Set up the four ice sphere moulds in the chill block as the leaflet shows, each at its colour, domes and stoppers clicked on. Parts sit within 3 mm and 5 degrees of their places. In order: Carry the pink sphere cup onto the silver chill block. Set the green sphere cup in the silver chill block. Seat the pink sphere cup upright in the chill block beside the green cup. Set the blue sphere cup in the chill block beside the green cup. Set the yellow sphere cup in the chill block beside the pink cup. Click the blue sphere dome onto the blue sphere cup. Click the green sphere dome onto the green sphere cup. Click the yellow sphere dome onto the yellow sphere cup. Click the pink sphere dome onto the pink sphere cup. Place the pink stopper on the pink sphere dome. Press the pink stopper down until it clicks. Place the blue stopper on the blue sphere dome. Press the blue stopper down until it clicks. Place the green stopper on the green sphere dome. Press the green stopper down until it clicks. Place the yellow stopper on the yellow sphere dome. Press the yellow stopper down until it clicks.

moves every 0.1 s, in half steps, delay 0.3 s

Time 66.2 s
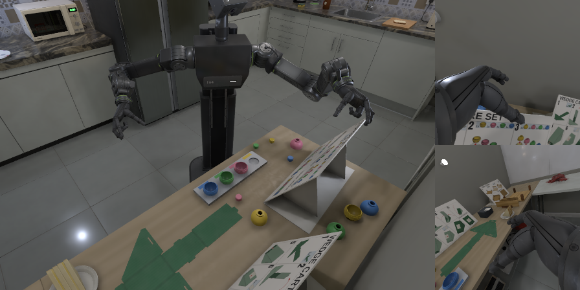C539 R423638439566553447437500422081t513489603i520589604m505590605r492534556l482533550e382633550 L608606411460550423412501547077t512506605i520416605m505416605r492466556l482467550e618634513

hold
B498502498
B493508492
B485517483
B477527475
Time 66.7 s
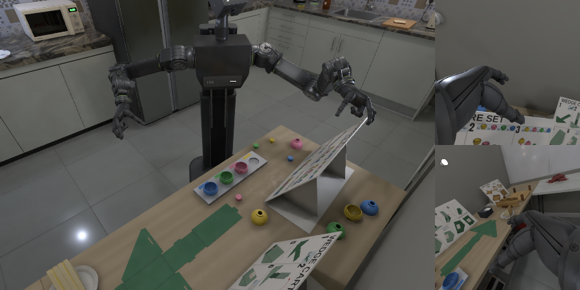C539 R423638440565553446437500423081t513489603i520589604m505590605r492534556l482533550e383633550 L608606411460550423412501547077t512506605i520416605m505416605r492466556l482467550e618634513

L510498511 B470536467
B465543461
B461548455
B458551452
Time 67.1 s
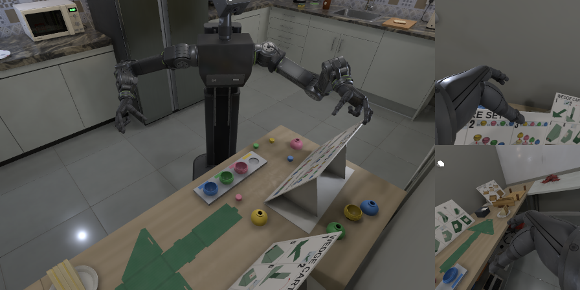C539 R423638455562553442432500427081t513489603i520589604m505590605r492534556l482533550e391633568 L606606414455550426415501552077t512506605i520416605m505416605r492466556l482467550e624634515

B457552451
B458552452
B460549454
B463545458
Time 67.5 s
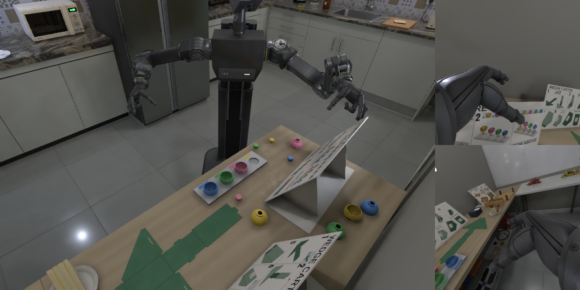C539 R429638490552553433421500438081t513489603i520589604m505590605r492534556l482533550e411633602 L603606422444550434424501565077t512506605i520416605m505416605r492466556l482467550e634634518

B468538464
B474531471
B481522479
B489513488
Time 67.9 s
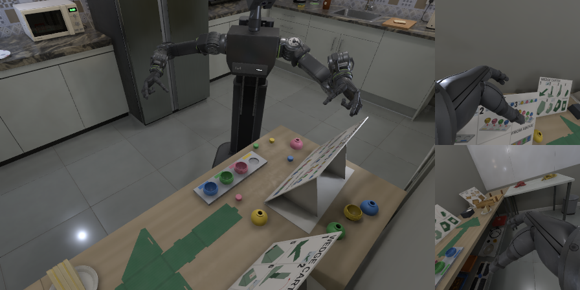C539 R437638516544553428415500448081t513489603i520589604m505590605r492534556l482533550e432632631 L603606428437550441432500573077t512506605i520416605m505416605r492466556l482467550e643634520

B496506495
B498507495
B497516490
B495527483
